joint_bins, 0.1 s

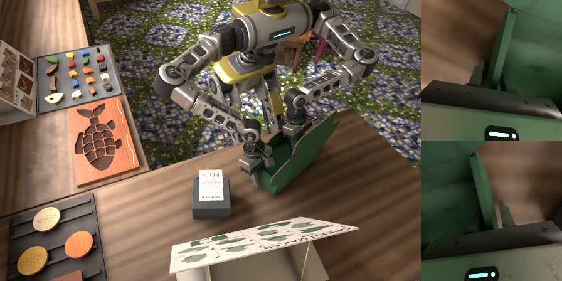R joints 100 64 -122 110 72 -50 40, 466 -288 21, 35 9 -93, 23 -97 0, 30. L joints 83 -2 -102 91 -117 86 -69, 413 -75 21, 34 8 -94, 24 -97 0, 30. Torso joints 282. Base. Camera 854 -690 867, -57 30 -77, 46 89 0

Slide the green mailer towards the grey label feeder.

129 129 128 129 128 127 128 70 128 128 128 128 128 128 128 70 128 128 128 128
